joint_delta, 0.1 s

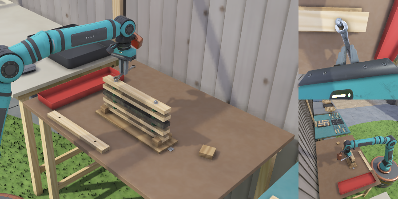R joints 19 15 76 0 89 -21, 767 -245 211, -1 0 -100, -3 100 0, 13. Camera -587 -1222 1052, 73 45 -51, 54 -84 3

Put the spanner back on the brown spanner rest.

R503507463504527502493
